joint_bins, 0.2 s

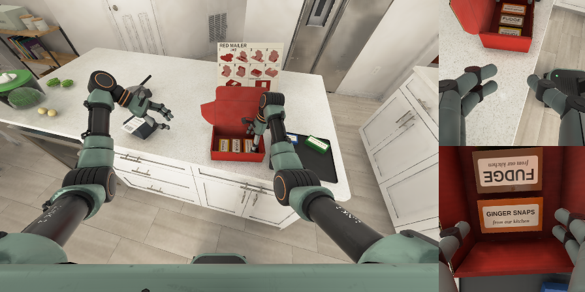R joints 43 -5 62 6 -103 9, 629 -154 67, 1 17 -99, 100 -7 0, 105, tips 0 -62 145, 12 60 146, -12 60 146. L joints 45 18 71 63 -110 15, 613 212 212, 4 -71 -71, -100 -4 -2, 37, tips 0 28 145, 12 -26 147, -12 -26 146. Torso joints 828. Base. Head 0 52. Camera 131 1 668, 61 0 -79, 0 -100 0

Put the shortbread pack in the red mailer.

127 136 146 135 111 132 214 128 128 128 128 128 128 128 128 128 128 128 128 128 128 128 74 128 128 128 128 128 128 128 128 128 128 128 128 128 128 128
